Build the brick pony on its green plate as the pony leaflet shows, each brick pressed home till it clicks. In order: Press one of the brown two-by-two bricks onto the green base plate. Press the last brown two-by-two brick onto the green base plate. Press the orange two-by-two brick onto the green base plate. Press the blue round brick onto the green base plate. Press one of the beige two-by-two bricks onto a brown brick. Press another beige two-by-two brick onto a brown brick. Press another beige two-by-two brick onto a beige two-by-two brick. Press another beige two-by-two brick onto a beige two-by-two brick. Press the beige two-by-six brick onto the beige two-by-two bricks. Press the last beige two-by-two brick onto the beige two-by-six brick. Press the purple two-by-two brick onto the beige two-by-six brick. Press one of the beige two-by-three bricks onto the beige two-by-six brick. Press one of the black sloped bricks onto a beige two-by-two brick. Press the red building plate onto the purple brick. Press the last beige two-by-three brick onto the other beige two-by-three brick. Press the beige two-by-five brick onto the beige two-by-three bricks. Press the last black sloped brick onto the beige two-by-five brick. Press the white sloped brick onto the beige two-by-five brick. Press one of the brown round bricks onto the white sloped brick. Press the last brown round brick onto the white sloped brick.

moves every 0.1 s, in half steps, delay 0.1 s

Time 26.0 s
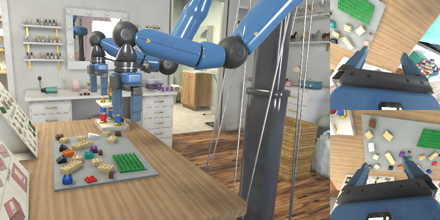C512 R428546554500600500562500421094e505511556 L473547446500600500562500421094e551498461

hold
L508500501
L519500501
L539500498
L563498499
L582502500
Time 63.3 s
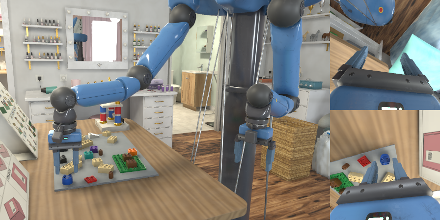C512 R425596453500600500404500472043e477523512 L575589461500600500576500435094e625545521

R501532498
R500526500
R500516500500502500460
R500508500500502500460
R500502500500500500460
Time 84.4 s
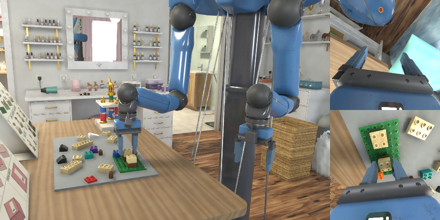C512 R468595499500600500406500465043e517552559 L575589461500600500576500435094e625545521

R500496500
R500482500
R499470502
R496468511500502500500
R487472523500504500500
R469482552500506500500
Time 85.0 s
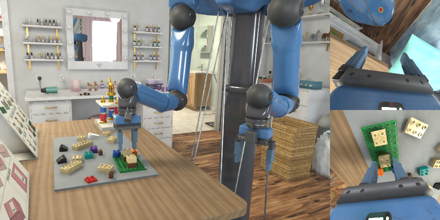C512 R467589500500600500406500466043e516552559 L575589461500600500576500435094e625545521

R451492582500510500500
R436498597500514500500
R428502603502514501500
R424506601502514501500
R417508597502514501500
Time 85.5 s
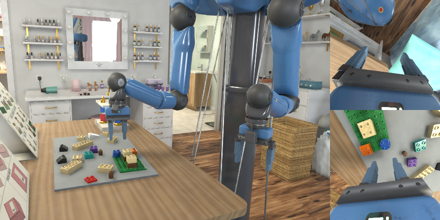C512 R449588527500600499402500478043e516552562 L575589461500600500576500435094e625545521

R411510590502514501500
R407510584502514501500
R400510579502514501500
R396510575501514503500
R397510567501514503500
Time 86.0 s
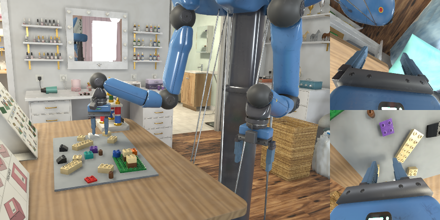C512 R423591549500600500400500491043e500550560 L575589461500600500576500435094e625545521

R405510557502512501500
R426510542502508501500
R451508526499506502500
R473506513
R490504505
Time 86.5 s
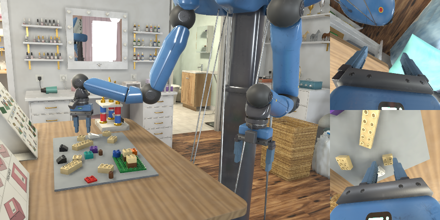C512 R406593560500600499400500499043e485545562 L575589461500600500576500435094e625545521

hold
hold
R500500500
hold
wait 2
R500506500
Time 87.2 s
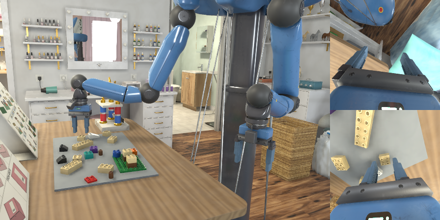C512 R405594560500600500400500499043e484545562 L575589461500600500576500435094e625545521

R500516500
R501526498
R500530500
R500526500
R500518500500500500460
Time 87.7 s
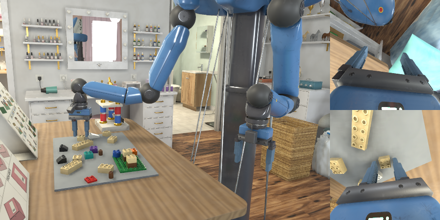C512 R405600560500600500400500499043e485545562 L575589461500600500576500435094e625545521

R500508500500500500460
R500502500502500501460
hold
R502498501500500500500
R502498501498500499468
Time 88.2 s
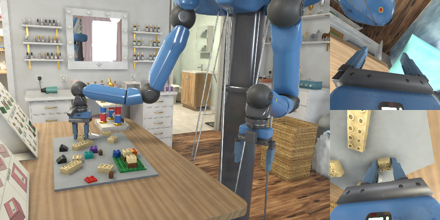C512 R405601560500600500400500499031e485545562 L575589461500600500576500435094e625545521

R500496500
R500482500
R503466497
R516452481502498501500
R534444462500496500500
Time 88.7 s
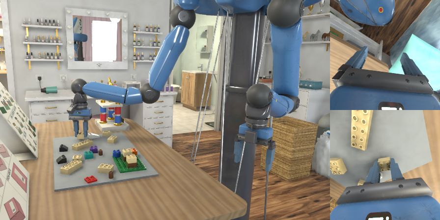C512 R407595558500600500400500498030e486546562 L575589461500600500576500435094e625545521

R556452440500492500500
R569466422500490500500
R577480412501488498500
R580490411499488497500
R580498411499488497500
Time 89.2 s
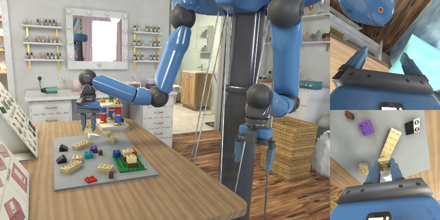C512 R425586537499600500401499489030e499550558 L575589461500600500576500435094e625545521

R580502411498488499500
R580504411498488499500
R582506412500488500500
R580504411500490500500
R580504411499490497500
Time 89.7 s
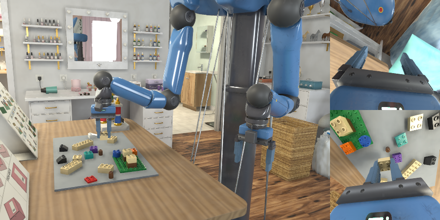C512 R447586513499600501402499478030e510552556 L575589461500600500576500435094e625545521

R581504409499488497500
R580502411498488499500
R576502416498488499500
R568502424498490499500
R551500441498492499500
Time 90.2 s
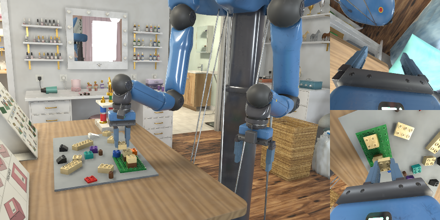C512 R466587492499600500405500468030e512551552 L575589461500600500576500435094e625545521

R535500460
R519500479
R505500491501498498500
R501500498
R500500500500500500500
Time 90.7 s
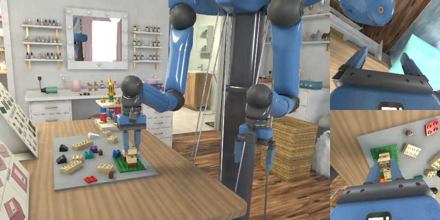C512 R473587484500600500406500465030e512551549 L575589461500600500576500435094e625545521

hold
hold
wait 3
R501506498
R501510498
R500510500
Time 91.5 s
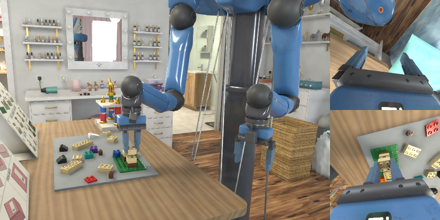C512 R473588484500600500406500465030e512551550 L575589461500600500576500435094e625545521

R500506500
R500504500
R500504500
R500508500
R500512500
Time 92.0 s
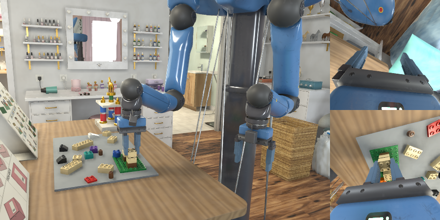C512 R473589484500600500406500465030e512551550 L575589461500600500576500435094e625545521

R500516500
R500520500
hold
hold
R500508500
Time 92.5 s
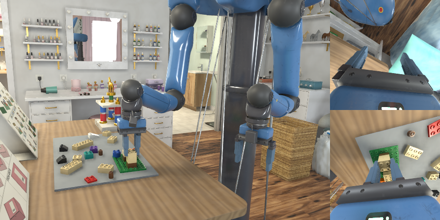C512 R473590484500600500406500465030e512551550 L576589461500600500576500435094e625545521

R500502500500500500513
R500500500
hold
hold
R501498503
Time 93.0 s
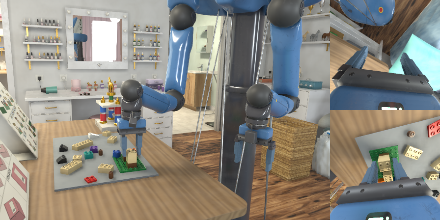C512 R473590483500600500406500465043e512551550 L575589461500600500576500435094e625545521

R498496512500498500500
R490494526500496500500
R476494555500490500500
R464494582500482500500
R457496599500480500500
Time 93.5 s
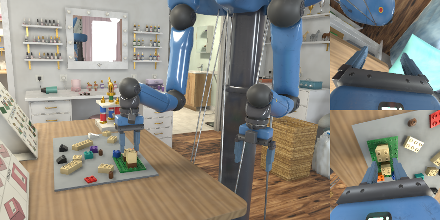C512 R468589495500600500409500458043e515552556 L575589460500600500576500435094e625545521

R455498605500480500500
R457502605500478500500
R456504603500478500500
R456504603502480501500
R455504605502480501500
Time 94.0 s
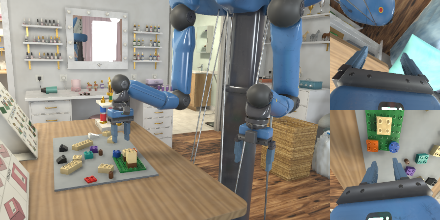C512 R456589524500600499419500441043e521552564 L575589461500600500576500435094e625545521

R454504607502478501500
R454506607502478501500
R455508605502478501500
R453508604502480501500
R453508604502480501500
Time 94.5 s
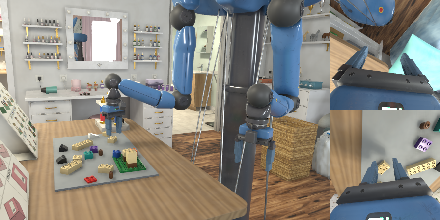C512 R444591553500600499433500426043e520552563 L575589461500600500576500435094e625545521

R453506604502478501500
R456506601502480501500
R460506592502482501500
R469506569502486501500
R478504545502490501500
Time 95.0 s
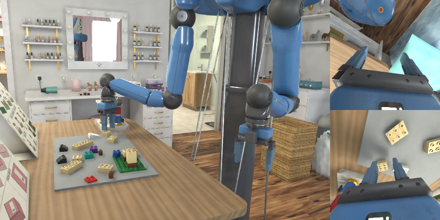C512 R433593578500600499447499415043e510552565 L575589461500600500576500435094e625545521

R489504523
hold
hold
R500500500
hold
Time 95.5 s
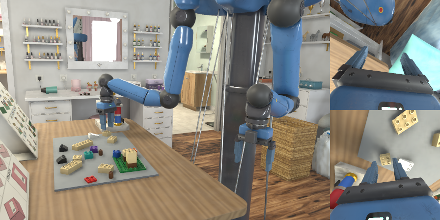C512 R432594581500600500449500414043e508552566 L575589461500600500576500435094e625545521

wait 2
R499506497
R499516497
R499526497
R500530500
R500526500
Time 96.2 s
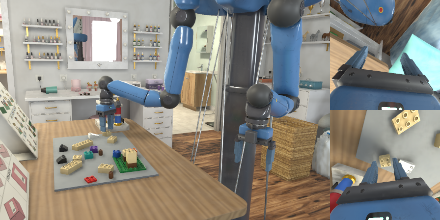C512 R431598581500600500449500414043e509552566 L575589461500600500576500435094e625545521

R500518500500500500460
R500508500500500500460
R500500500500500500460
hold
hold
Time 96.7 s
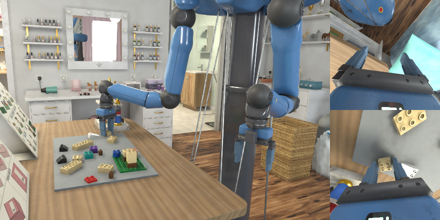C512 R431601581500600500449500414032e509552566 L575589461500600500576500435094e625545521

R500500500500500500468
R500498500
R500482500
R501466496500502500500
R511456478500506500500
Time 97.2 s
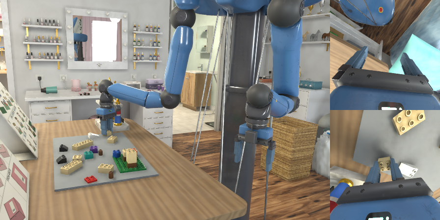C512 R431599581500600500448500414030e509552566 L575589461500600500576500435094e625545521

R522454455500510500500
R534462425500516500500
R543472401500524500500
R548480392500526500500
R549488390498526499500
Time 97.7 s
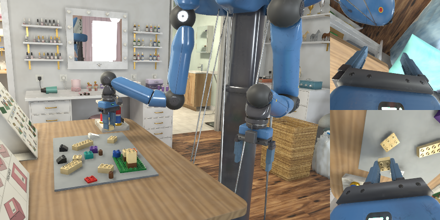C512 R440589562500600501436500423030e517552563 L575589461500600500576500435094e625545521

R550494389498526499500
R549498390498526499500
R549500390498526499500
R548500388498528499500
R548500388498528499500
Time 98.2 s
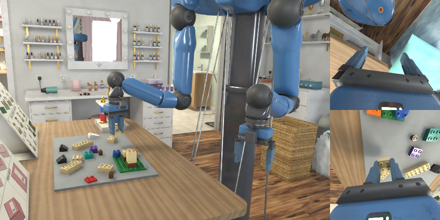C512 R454587528500600501417500444030e521552564 L575589461500600500576500435094e625545521

R547500390498526499500
R545500395498524499500
R543500405498522499500
R533500427498518499500
R521500452498512499500
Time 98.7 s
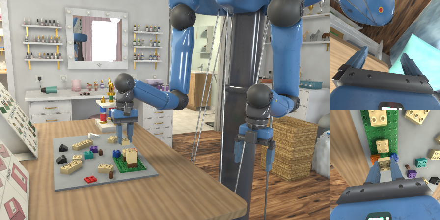C512 R466587504500600501408500462030e516552559 L575589461500600500576500435094e625545521

R510500474
R504500491500502500500
hold
hold
hold
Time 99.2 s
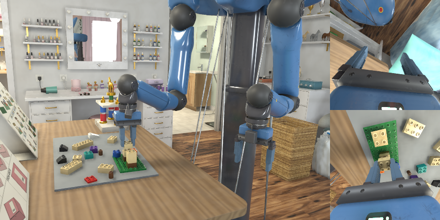C512 R468587499500600500406500466030e516552558 L575589461500600500576500435094e625545521

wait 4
R498504499
R498508499
R500510500
R500508500
R500504500
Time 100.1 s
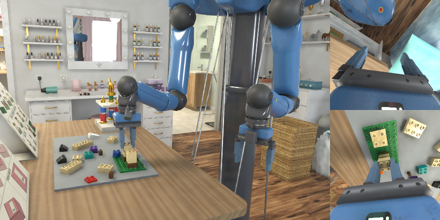C512 R467589499500600500406500466030e516552558 L575589461500600500576500435094e625545521

R500504500
R502508501
R500512500
R500518500
R500520500
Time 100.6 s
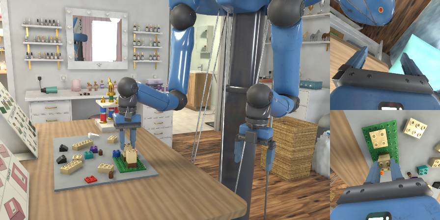C512 R467590499500600500406500466030e516552558 L575589461500600500576500435094e625545521

hold
hold
hold
R500510500
R502502501500500500513
R500500500
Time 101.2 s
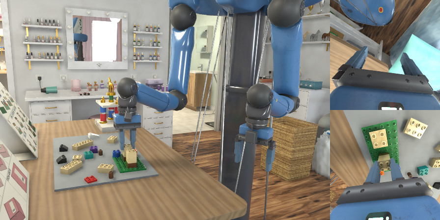C512 R467590499500600500406500466030e516552558 L575589461500600500576500435094e625545521

hold
hold
R501498503
R497500514500504500500
R488500530500510500500
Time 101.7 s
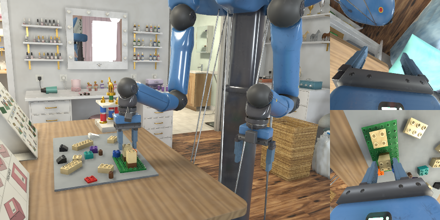C512 R467590500500600500406500467043e516552559 L575589461500600500576500435094e625545521

R473500564500522500500
R459502594500532500500
R449504604500538500500
R437504600500542500500
R424504584502542501500
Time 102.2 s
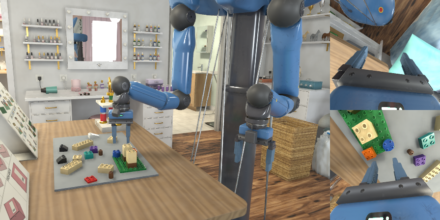C512 R455591523501600499400500496043e521552564 L575589461500600500576500435094e625545521

R414504567502542501500
R399506549502542501500
R388506534502540501500
R385504520502538501500
R389504508502536501500
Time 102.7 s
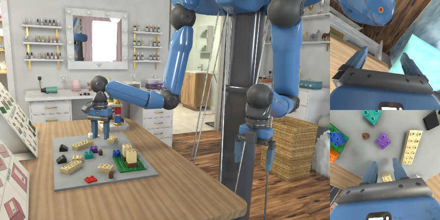C512 R428593536501600499406501534043e502550558 L575589461500600500576500435094e625545521

R413504503501528503500
R442502499501518503500
R471502497
R487500499499504502500
R496500500
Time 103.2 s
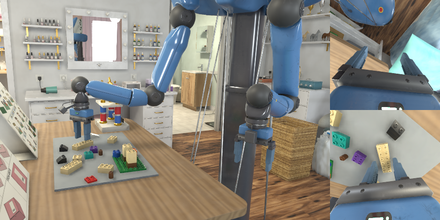C512 R414594536500600500413500549043e490547556 L575589461500600500576500435094e625545521

R500500500500500500500
hold
hold
R501508498
R503516499
R504524500
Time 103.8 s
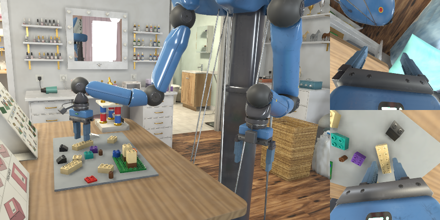C512 R414596536500600500413500549043e490547556 L575589461500600500576500435094e625545521

R503530499
R500526500
R500518500
hold
hold
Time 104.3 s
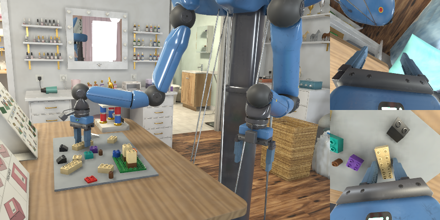C512 R414602536500600500413500549043e491547556 L575589461500600500576500435094e625545521

R500498500500500500460
R500500500500500500460
R500500500500500500460
hold
R500498500500500500469
hold
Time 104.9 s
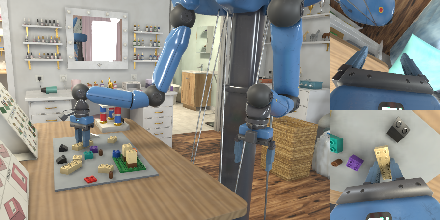C512 R414601536500600500413500549030e491547556 L575589461500600500576500435094e625545521

hold
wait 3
R500496500 L500496500
R500484500e500484500 L500482500e500484500
R500466500e500466500 L500466500e500466500
R500454500e500458500 L500454500e500458500
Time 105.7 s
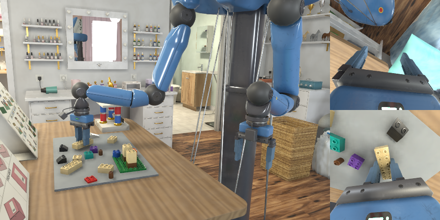C512 R414597536500600500413500549030e491544556 L575585461500600500576500435094e625541521

R500450500e500458500 L500450500e498460499
R500452500e500460500 L500452500e498460499
R500460500e500460500 L500460500e500460500
R500464500e500460500 L500464500e500460500
R500466500e502460501 L500468500e501460503
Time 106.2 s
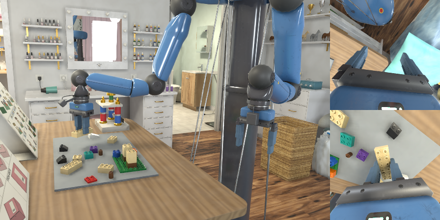C512 R414584536500600500413500549030e491532556 L575571460500600500576500435094e625530521

R500478500e502466501 L502478501e501464503
hold
hold
hold
hold
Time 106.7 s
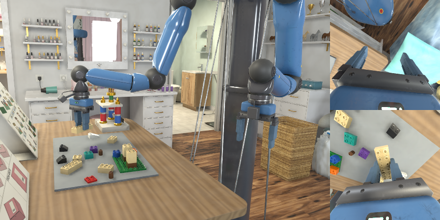C512 R414582536500600500413500549030e491528556 L575570461500600500576500435094e625526522

hold
R511498494500496500500
R524498482500490500500
R549498461500478500500
R575498441500468500500
